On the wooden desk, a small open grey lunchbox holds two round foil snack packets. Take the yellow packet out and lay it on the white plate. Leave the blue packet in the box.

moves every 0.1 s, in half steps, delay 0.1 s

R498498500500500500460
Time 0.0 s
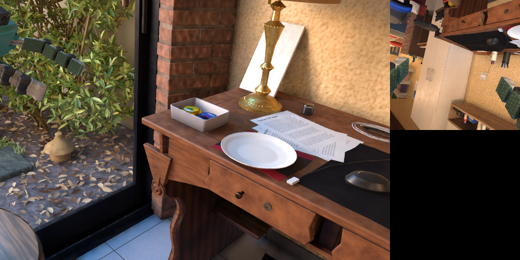C526 R453549380590542487514501599116

R502500509504498501460
R511504523509496504460
R518506539517494506460
R525508551522492509467
R531510561528490513500
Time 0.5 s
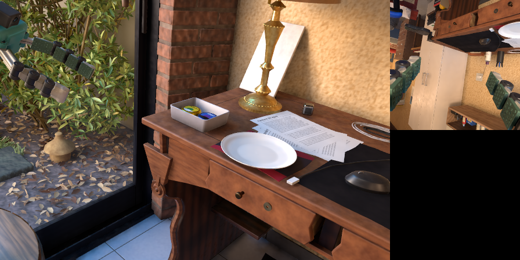C526 R456550386588546493511493599086

R536512568531488515500
R537512572533488518500
R538512575532488520500
R538512575532488520500
R539512573532488522500
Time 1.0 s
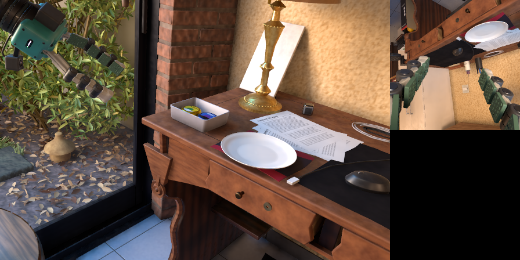C526 R466554405579559515506468594073

R539512573531488524500
R539512573529490525500
R539512573527492527500
R541512571526494529500
R541514569526494531500
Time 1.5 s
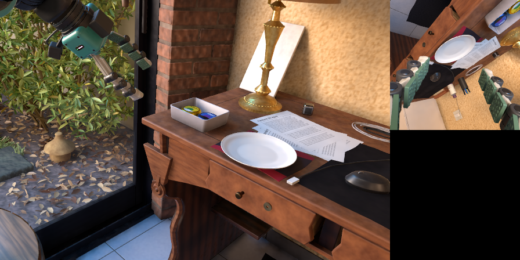C526 R477558424562569537510447584073

R541514571523494532500
R541514571521494532500
R541516571519496533500
R539516571517496535500
R539518571515496534500
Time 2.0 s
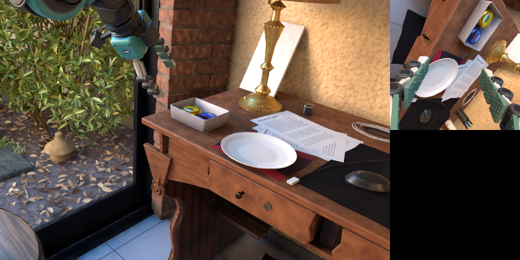C526 R488563443539575553524436573073

R538518568512498536500
R538520568512498538500
R536522568510498537500
R535522570508498537500
R533524569504498538500
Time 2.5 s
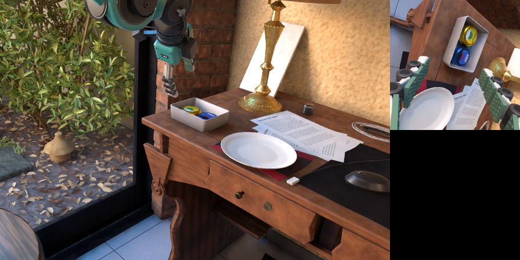C526 R499570464509578562546442567073

R531526569502498537500
R532528567498498536500
R530530566495498538500
R525532568491498537500
R523534567488498534500
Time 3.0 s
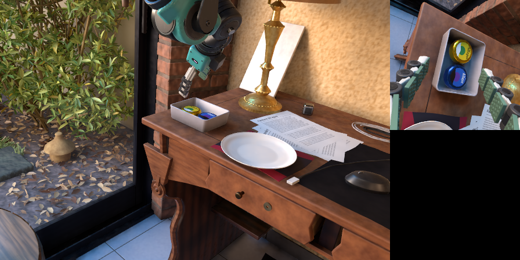C526 R507578483480578559562463569073

R520538566486500534500
R516542565482500533500
R511540560481498528500
R505538550482498525500
R502532537486500517500
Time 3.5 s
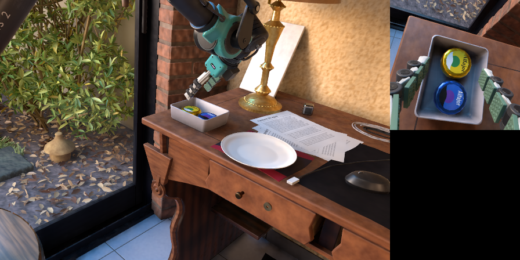C526 R511588498459578547568491573073

R499524529491500510500
R498512516497500505500
R499504506
R500498500500500500500
hold
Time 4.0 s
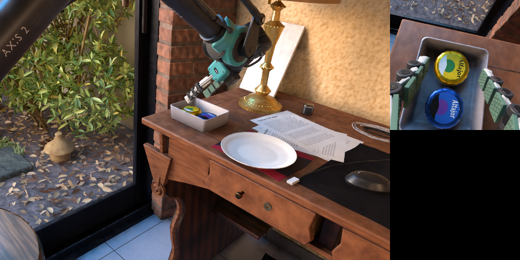C526 R511594503453577543568500574073

hold
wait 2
R497494497
R497492497
hold
hold
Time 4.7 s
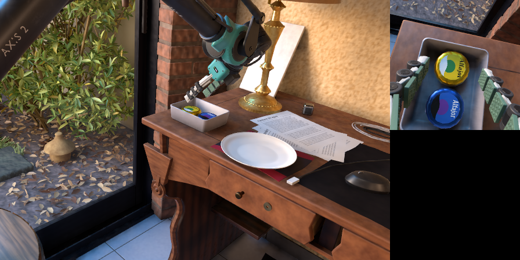C526 R511593503453578543568500574073

hold
R495512503
R490528506
R486538509500498498500
R485538511
R485536511
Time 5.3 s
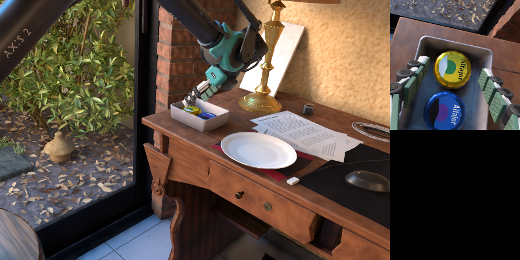C526 R510598504454578543567500574073

R486530509
R488522507
R493516504
R496508501
hold
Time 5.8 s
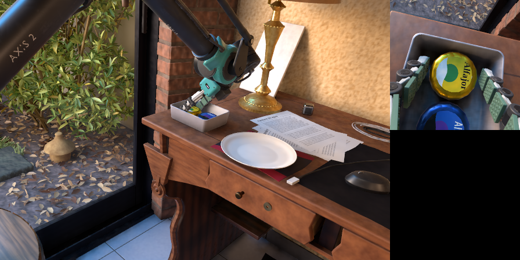C526 R507607507454578542567500574073

hold
hold
R499496498500500500489
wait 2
R500496500
hold
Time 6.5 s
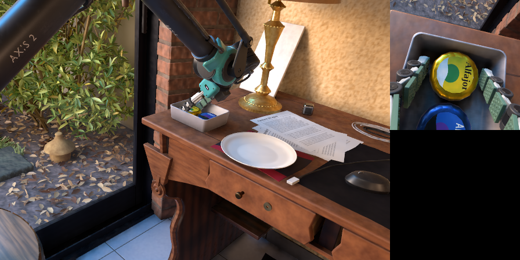C526 R507607507454578542567500574070

hold
hold
R498496500500500500494
R498492500
R499482498
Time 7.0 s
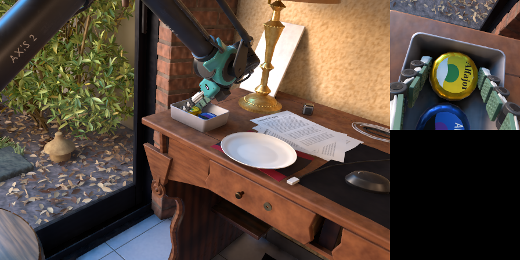C526 R507607507454578542567500574066

R499470498
R499458498
R498448500
R498442500
R501446496
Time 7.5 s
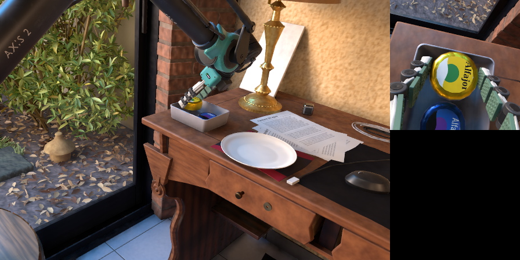C526 R507597507454578542567500574066

R504456493
R504470491
hold
hold
hold
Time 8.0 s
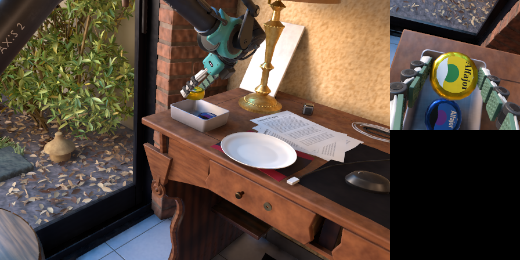C526 R508590506454578542567500574066

hold
R509496486500508500490
R521496470500518500500
R533494456500526500500
R539496447500532500500
R545494441500536498500
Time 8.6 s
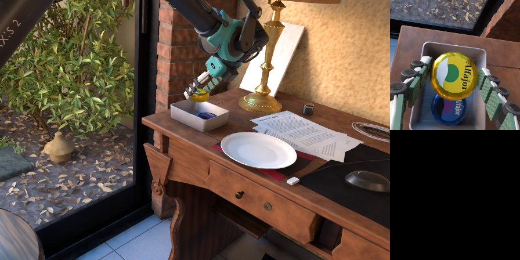C526 R512590501458578547575500566066

R548494435500538498500
R548496433498538500500
R548496433498538500500
R548496435500538500500
R548494435500540500500
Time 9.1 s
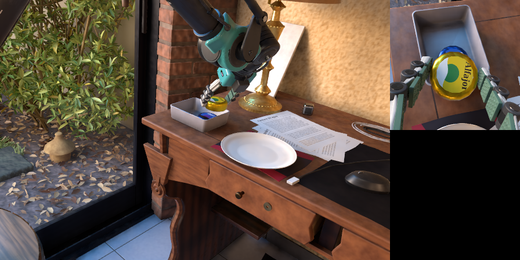C526 R525590484477578559593500536066

R548496433498540500500
R548498433499538498500
R548504435500538498500
R548510435500540500500
R546518437498540500500
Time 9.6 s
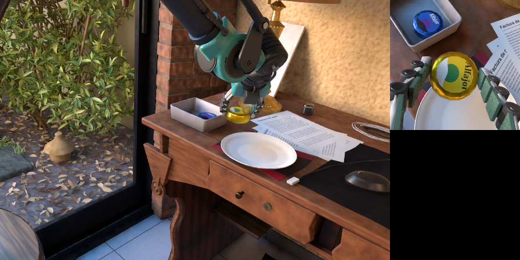C526 R538590466500577563600500501066

R542526442498538500500
R533536454498536500500
R522544468498530500500
R510544482499522498500
R504538493499514498500
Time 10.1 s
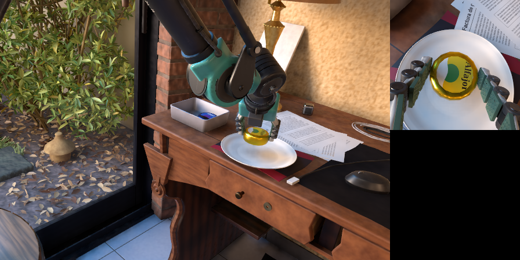C526 R549599453520578560595500468066

R498526500
R498516500
R498506500
hold
R498498500500500500500
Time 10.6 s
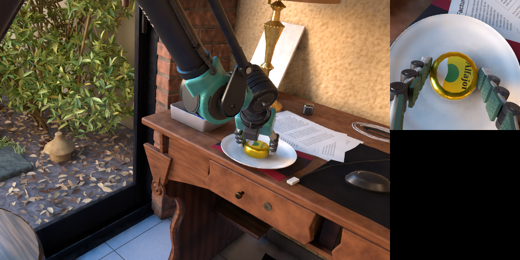C526 R550606452524578558592499462066

hold
hold
R498498501500500500533
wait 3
R498496500
hold
